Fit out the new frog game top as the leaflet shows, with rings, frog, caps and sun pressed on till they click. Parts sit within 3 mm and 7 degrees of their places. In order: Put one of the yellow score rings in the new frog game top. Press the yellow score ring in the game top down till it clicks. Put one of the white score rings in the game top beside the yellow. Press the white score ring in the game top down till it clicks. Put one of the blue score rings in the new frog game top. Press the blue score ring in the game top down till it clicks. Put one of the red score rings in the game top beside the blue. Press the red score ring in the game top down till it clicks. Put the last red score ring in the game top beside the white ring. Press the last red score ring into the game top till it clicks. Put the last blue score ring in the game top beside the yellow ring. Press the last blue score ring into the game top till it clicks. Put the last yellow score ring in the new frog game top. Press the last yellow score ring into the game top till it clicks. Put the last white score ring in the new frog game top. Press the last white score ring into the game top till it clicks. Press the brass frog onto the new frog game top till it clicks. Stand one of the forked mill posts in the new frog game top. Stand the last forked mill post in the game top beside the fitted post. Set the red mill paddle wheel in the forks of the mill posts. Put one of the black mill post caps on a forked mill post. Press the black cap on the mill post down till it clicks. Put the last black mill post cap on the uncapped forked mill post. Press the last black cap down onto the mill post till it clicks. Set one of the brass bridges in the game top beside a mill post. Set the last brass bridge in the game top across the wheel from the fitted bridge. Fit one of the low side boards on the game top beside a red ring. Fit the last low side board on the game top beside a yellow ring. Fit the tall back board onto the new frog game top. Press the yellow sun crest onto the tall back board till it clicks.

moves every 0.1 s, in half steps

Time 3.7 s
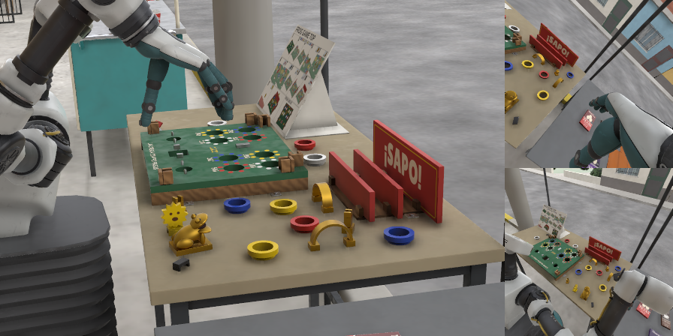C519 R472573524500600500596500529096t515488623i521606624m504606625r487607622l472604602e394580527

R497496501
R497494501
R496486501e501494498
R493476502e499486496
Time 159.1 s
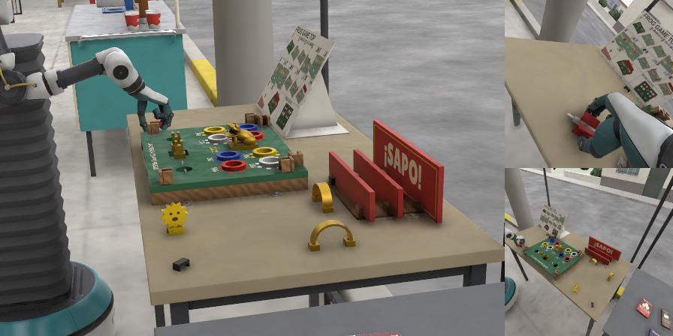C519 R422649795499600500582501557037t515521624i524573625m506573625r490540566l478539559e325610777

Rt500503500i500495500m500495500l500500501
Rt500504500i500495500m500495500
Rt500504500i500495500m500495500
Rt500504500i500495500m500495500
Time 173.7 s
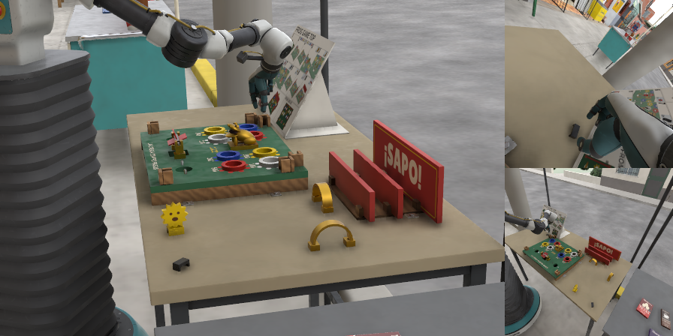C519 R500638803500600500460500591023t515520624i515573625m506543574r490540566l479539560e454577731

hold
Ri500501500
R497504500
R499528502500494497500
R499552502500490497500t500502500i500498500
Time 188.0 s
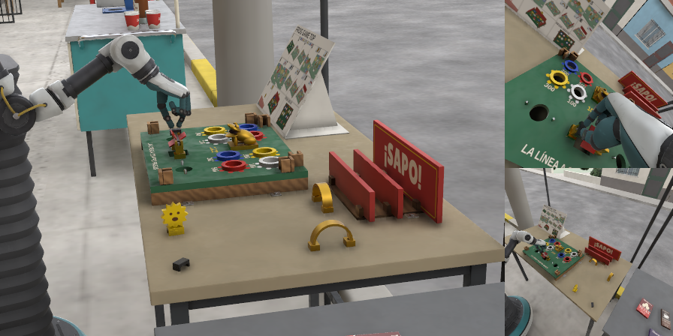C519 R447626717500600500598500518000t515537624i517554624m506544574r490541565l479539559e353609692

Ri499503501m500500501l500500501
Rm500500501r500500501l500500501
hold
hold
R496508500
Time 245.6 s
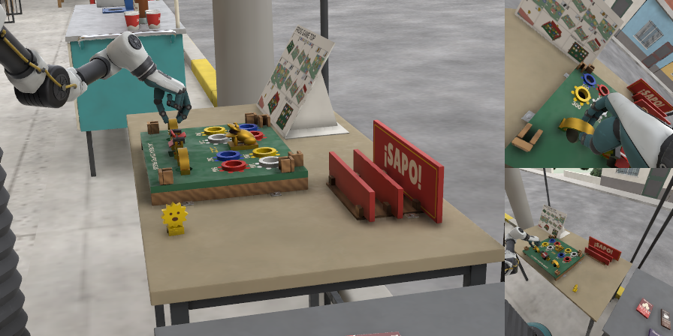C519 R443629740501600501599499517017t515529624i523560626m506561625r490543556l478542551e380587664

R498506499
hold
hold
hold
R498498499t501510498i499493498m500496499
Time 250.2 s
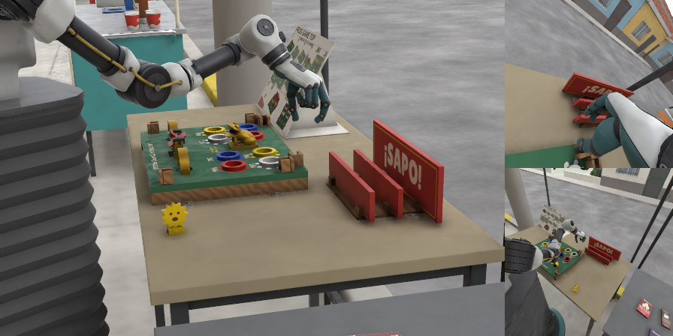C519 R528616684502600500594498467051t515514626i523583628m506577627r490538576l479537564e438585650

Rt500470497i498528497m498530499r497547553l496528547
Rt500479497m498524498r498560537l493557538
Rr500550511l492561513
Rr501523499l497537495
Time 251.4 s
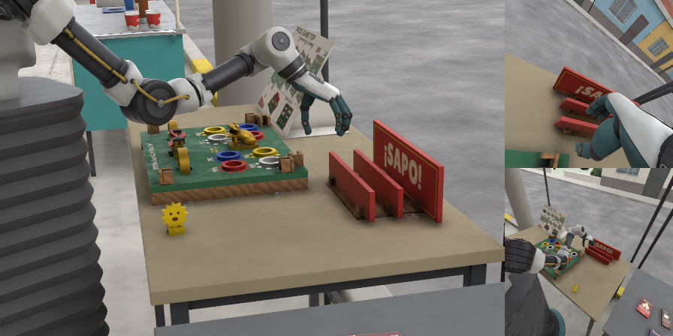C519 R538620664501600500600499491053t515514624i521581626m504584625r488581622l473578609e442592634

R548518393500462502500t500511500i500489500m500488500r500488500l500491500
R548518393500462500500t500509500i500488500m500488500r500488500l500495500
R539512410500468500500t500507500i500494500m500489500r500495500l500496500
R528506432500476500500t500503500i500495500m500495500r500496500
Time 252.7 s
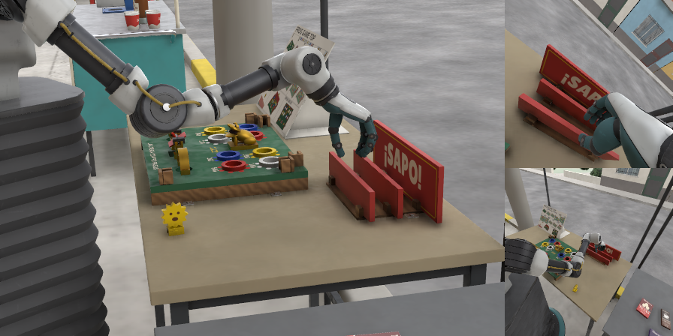C519 R548626641500600500598500518026t515526624i521567626m504568625r488568622l473570609e450591609

R496538501
R498548502
R498546502t500502500i500498500m500499500r500499500l500498500
R498538502t501506499i500496499m500498499
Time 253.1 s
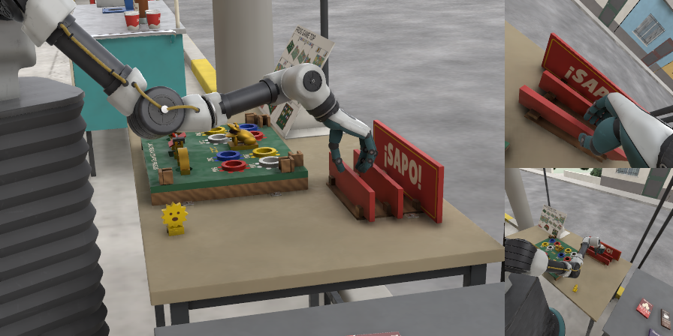C519 R548635641500600500598500518025t515527624i521566626m504567625r488567622l472569609e449592610

R496530499t500505500i500494500m500495500r500495500l500495500
R496516499t500504500i500495500m500495500r500495500l500495500
R498506500t499502500i500496500m500496500r500495500l500495500
Rt500503500i500494500m500495500r500495500l500495500
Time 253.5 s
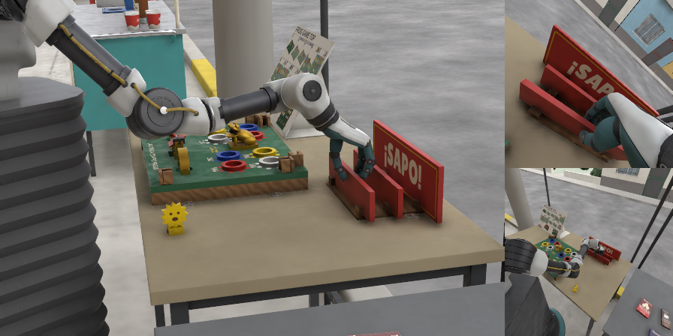C519 R548639641500600500598500518014t515532624i521560625m504562625r488562622l472563609e448593611

Rt500503500m500495500r500495500l500495500
Rt500503500i500495500m500495500r500495500l500495500
Rt500499500i500500499m500495500r500495500l500494500
Rt500501500i500498500m500499500r500493500l500494500
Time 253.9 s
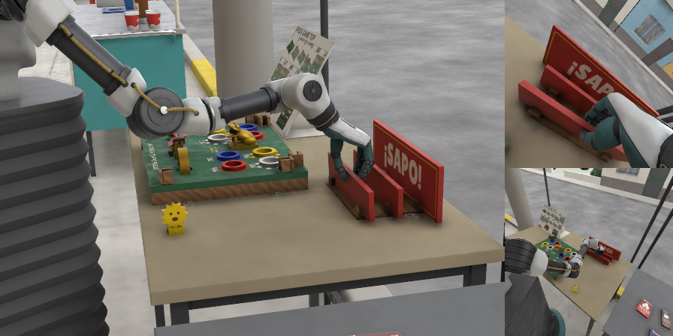C519 R548639641500600500598500518010t515531625i521557625m504556626r488556622l472556609e448593611

Rt501508498i500496499m500500499r500499499
Rt501515496i500492498m500499499r500498499
Rt501517495i500492497m500497499r500496498
Rm500497499r500497499l501498499
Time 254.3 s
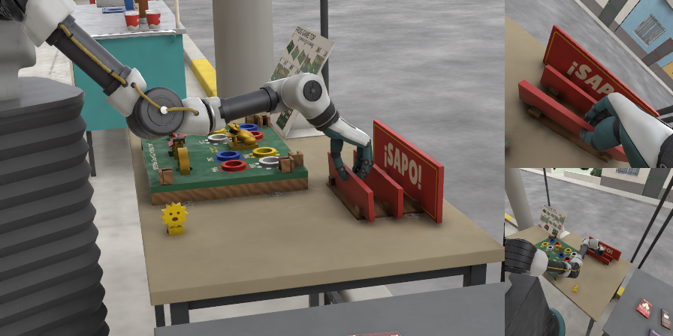C519 R548639641500600500598500519008t515533625i522555626m504556625r487555622l472554610e448593611

R496478501i499492497r500497499
R496450501r501497499
R494414501500498498500
R487388502500494498500l500499500
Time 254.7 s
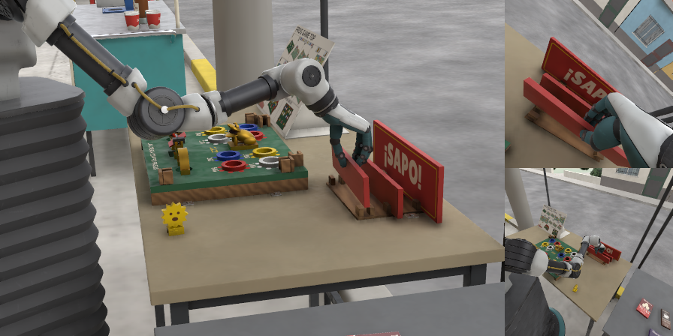C519 R548629641500600500598500520008t515533625i521556626m504556625r488554622l473553609e449592609

R471392502500484500500
R454410505500474500500
R439442508500464502500
R431466508500458502500
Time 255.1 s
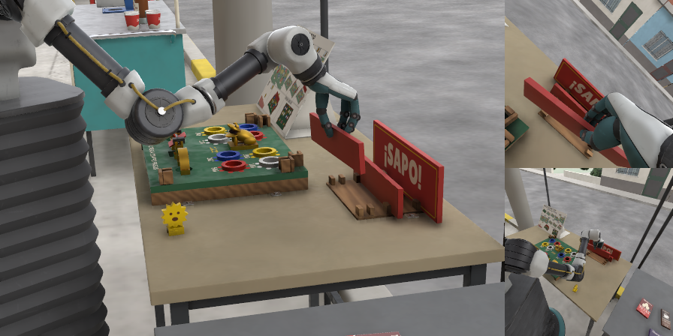C519 R539614642501600500593500537007t516534625i521556626m504556625r488554622l472553609e449592601

R429486508500456502500
R429494508500458500500
R429498510500458500500
R427498510500456502500
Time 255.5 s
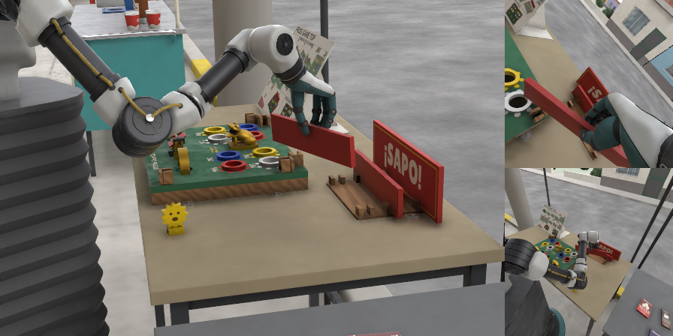C519 R526613644501600499579500562007t516534625i521556626m504556625r488554622l472553609e445594590

R429498510502456502500
R429496510502456502500
R429496508500456500500
R429496508500458500500
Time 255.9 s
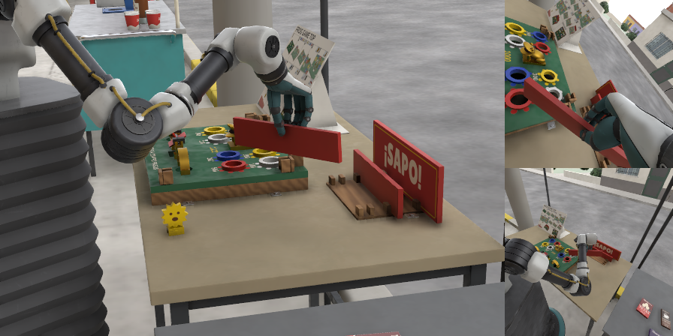C519 R512613646501600499557500582007t516534625i521556626m504556625r488554622l472553609e442592579

R429498510500458502500
R429498510502458502500
R431498510500456502500
R431498508500456500500
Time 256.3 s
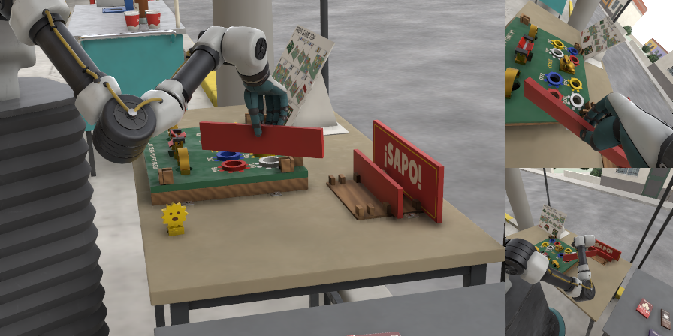C519 R499613647500600499531500595007t516534625i521556626m504556625r488554622l472553609e440589570

R431496510500458500500
R433496509500460500500
R441496508500464502500
R456496507500472502500
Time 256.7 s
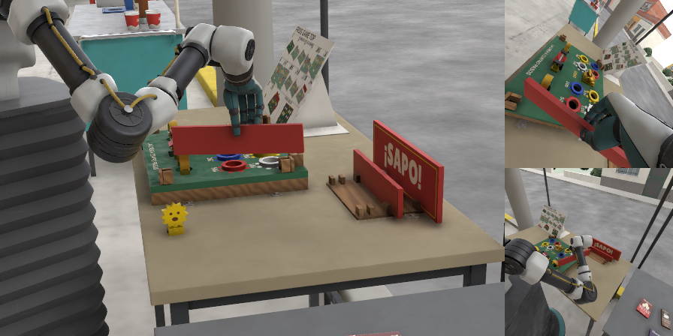C519 R487613649501600499506501600007t516534625i521556626m504556625r488554622l472553609e439587566

R474496505502484502500
R489498504t499514495i499490496m500497498r500499500
hold
hold
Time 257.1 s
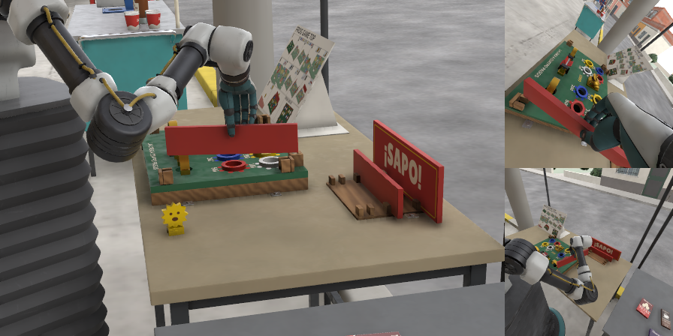C519 R485613649500600500501500600007t515533624i520556626m504556624r488554622l472553609e439586565

hold
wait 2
R499498504
hold
R499498504
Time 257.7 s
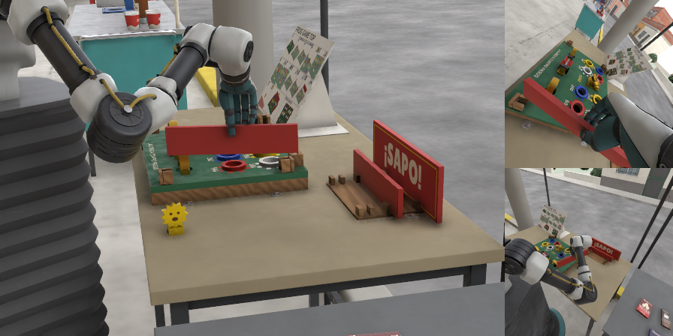C519 R485613649500600500501500600007t515533624i520556626m504556624r488554622l472553609e439587566

hold
hold
hold
B498497506
B493491518
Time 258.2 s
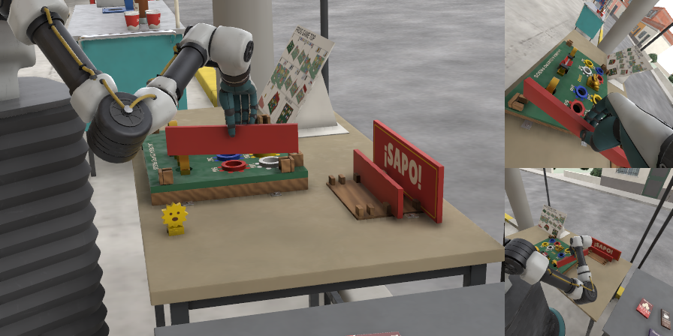C519 R485613650500600500501500600007t515533624i520556626m504556624r488554622l472553609e439587566

B487484534
B482477547
B479473555
B477471559
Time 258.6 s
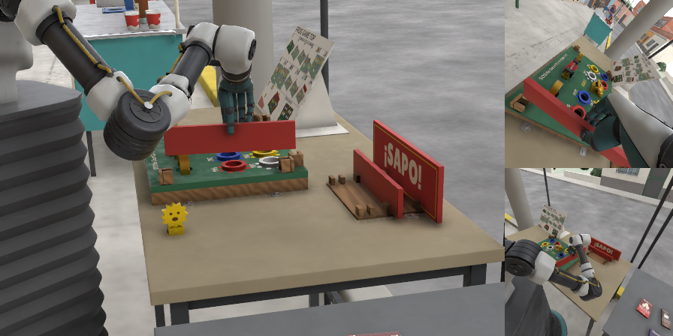C519 R483613654500600500489500599007t515533624i520556626m504556624r488554622l472553609e449586564

B479473556
B482477547
B488484534
B494492518
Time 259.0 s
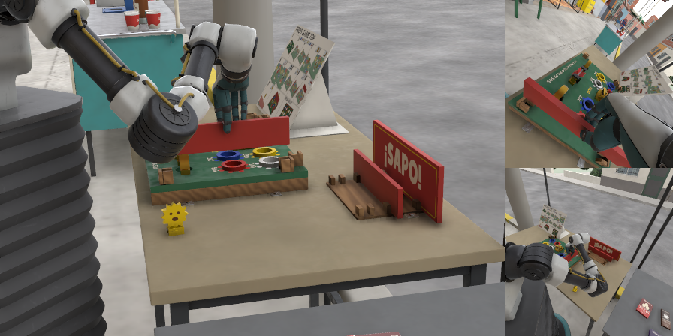C519 R481613657500600501475499597007t515533624i520556626m504556624r488554622l472553609e458587566

hold
hold
hold
hold
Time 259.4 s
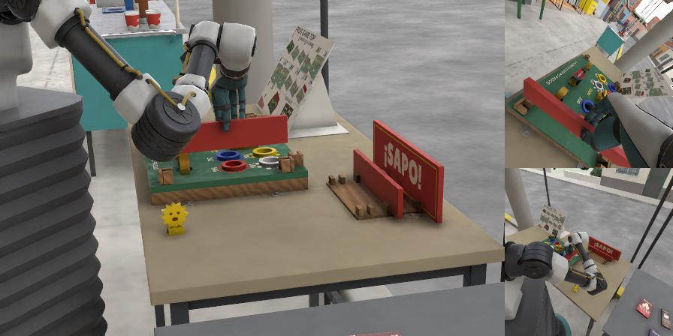C519 R480613659500600500474500597007t515533624i520556626m504556624r488554622l472553609e459587566

Rm500498499r500498499
hold
hold
hold
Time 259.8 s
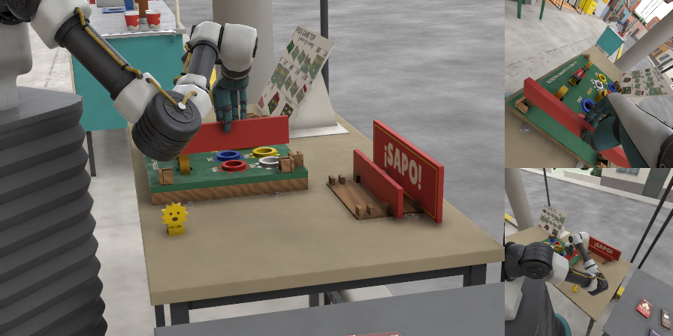C519 R481613658500600500474500597007t515533624i520556626m504556624r488554622l472553609e459587566

R495518502498500499500
R495536502
R496534500
R497514501
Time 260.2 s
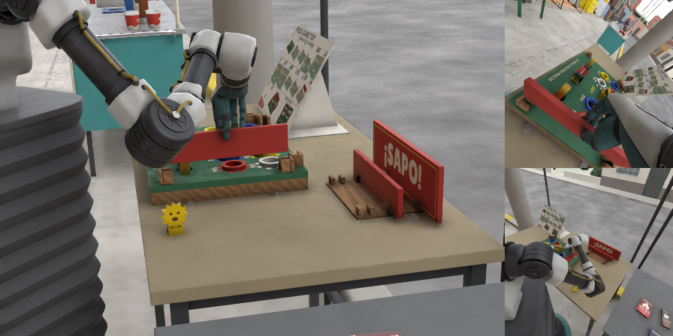C519 R480618658500600499474501597007t515533624i520556626m504556624r488554622l472553609e456591567

hold
hold
hold
R498502504496500498500
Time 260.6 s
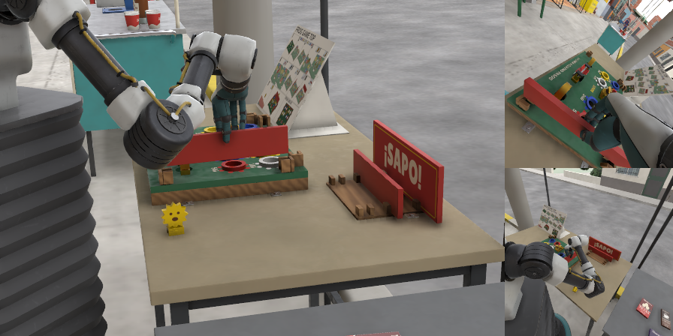C519 R480619658500600499474501597007t515533624i520556626m504556624r488554622l472553609e455591567

R500508504492500498500
R500512504
R499514502
R497514501498500499500
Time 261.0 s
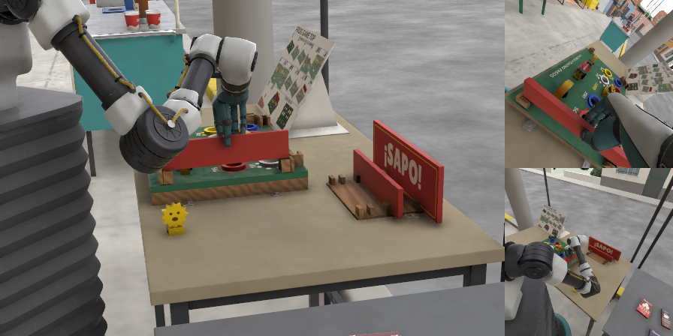C519 R481622658501600496474504596007t515533624i520556626m504556624r488554622l472553609e453594571

R498512499
R497508501t498514495r500499500
R497504501
hold
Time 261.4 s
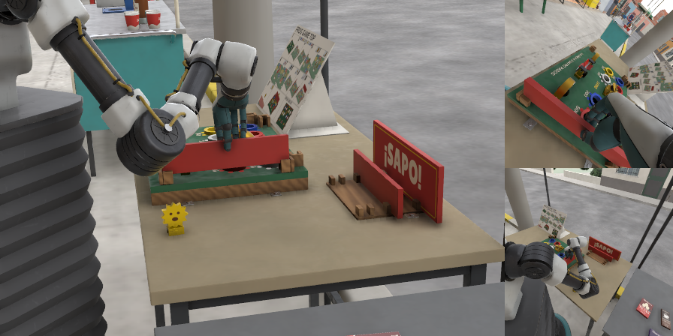C519 R480624658501600495474505596007t514533624i520556626m504556624r487554622l472553609e451596572

hold
hold
R497506501
R498516499
R498520499
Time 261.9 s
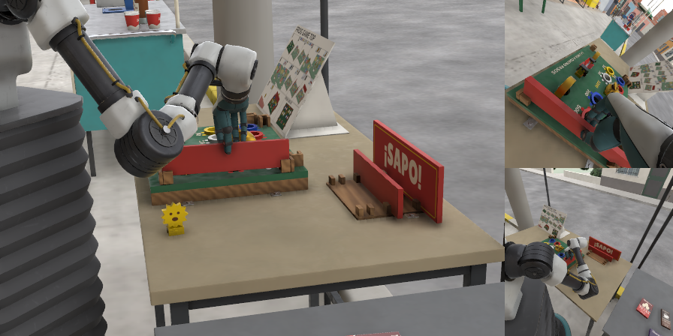C519 R481626658501600495474505596007t514533624i520556625m504556624r487555622l472553609e450597572

R497518501
R497512501
R497506501
Rt500514496r500498499
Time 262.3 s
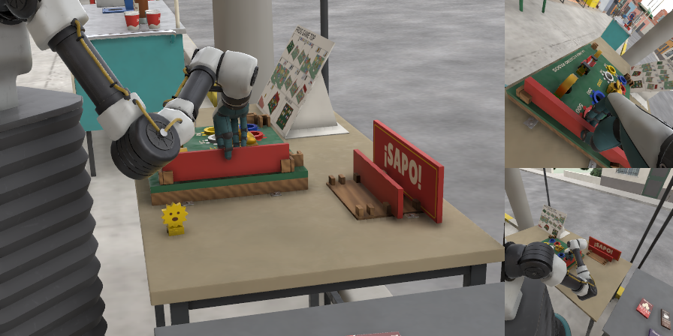C519 R480629658501600495474505596007t514533624i520556626m504556624r487554622l472553609e449598572

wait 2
R499498502t500507498i500495498m500499500r500499500
R497494501t500500499i500501500m500500501r500501500
R497472501t500498500i500502500m500502500r500503500l500502500
R500446500t500496500i500504500m500504500r500505500l500505500
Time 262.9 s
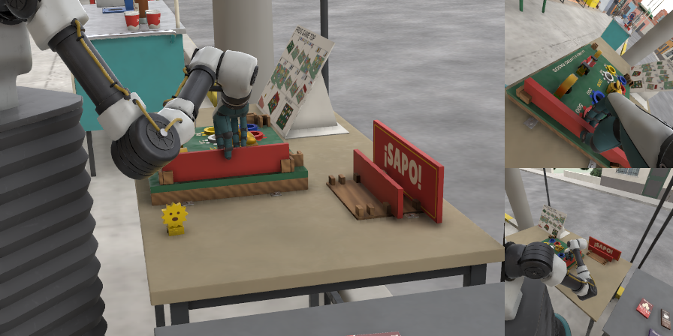C519 R480628658501600495474505596011t514531624i520558626m504557625r487555622l472553609e449597572

R514434498500508500500t500492500i500511500m500510500r501510499l499513500
R530442495500518500500t500494500i500510500r500510500l500514500
R551460493502530501500t501498500i500506500r500508500
R565478491502538501500l501506500
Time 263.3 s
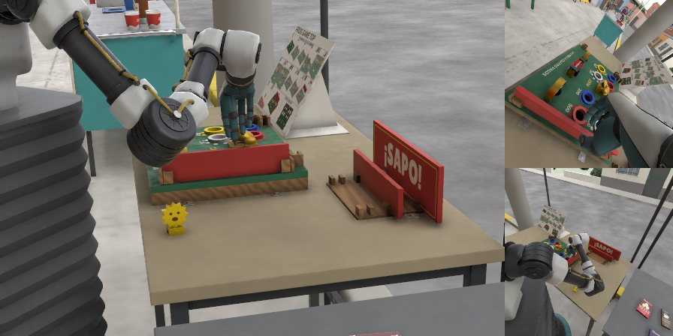C519 R486617657501600496484504599027t514525624i520568626m504566625r487566622l472567609e458589568

R573492490502544501500m500501500
R574500488501544498500
R574502488501544498500
R574504488501544498500
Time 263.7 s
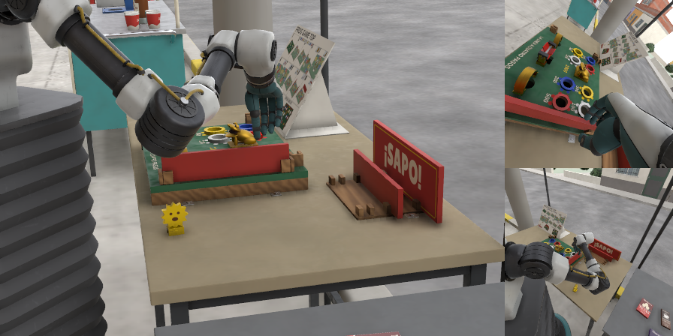C519 R501617655499600497514504599026t515526624i520568626m504567625r487568622l473570609e461585565

R575502489501544498500i501500500
R574502488501544498500
R574502488501542498500
R572504488501542498500
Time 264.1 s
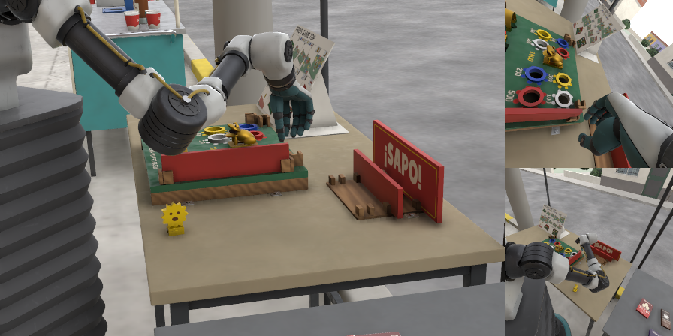C519 R516618652498600498542503591026t515526624i521567626m504567625r487568622l473570609e462585567

R574504488501544498500
R574502488501544498500
R574502488501544498500
R574502488499544497500
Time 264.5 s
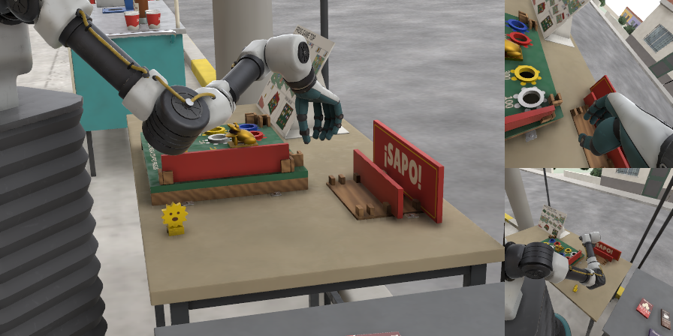C519 R531619650498600499567502574026t515526624i521567626m504567625r487568622l473570609e463587574

R573502490499544497500
R574502488499544497500
R574502488501544498500
R574504488501544498500
